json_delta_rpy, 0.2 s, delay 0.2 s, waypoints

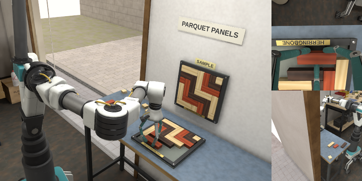R 475 -421 30, -1 0 -100, 36 93 0, 42, tips 0 -25 199, 22 12 199, -27 15 200. Base. Camera -162 -1114 797, 53 71 -46, 81 -58 5

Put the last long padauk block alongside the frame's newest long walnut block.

{"arm": {"position": {"x": 0.3, "y": 2.5, "z": -1.8}, "rotation": {"roll": 0.0, "pitch": -0.2, "yaw": 0.4}, "grip": 0.15, "thumb": {"thumb_x": 0.0, "thumb_y": 2.1, "thumb_z": -0.4}, "index": {"index_x": -3.2, "index_y": 0.7, "index_z": -0.4}, "middle": {"middle_x": 5.8, "middle_y": -3.9, "middle_z": -1.5}}, "base": {"forward": 0.0, "left": -0.1, "turn_left": 0.0}}
